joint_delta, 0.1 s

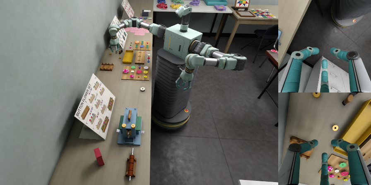R joints 106 86 -107 93 -123 108 21, 376 -575 127, 0 1 -100, -66 75 0, 42, tips 0 -29 147, 25 14 147, -25 14 147. L joints 131 67 -119 121 -103 103 -140, 391 328 235, 4 -9 -100, -93 -37 -1, 36, tips 0 26 147, 22 -13 146, -23 -13 147. Torso joints 339. Base. Camera 1222 795 1056, -47 -54 -70, -76 65 0

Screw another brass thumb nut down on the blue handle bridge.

R472507497387517461384501t500500500i499500500m500500500 L500500500500500500500499t500500500i500500500m500500500 B500500500
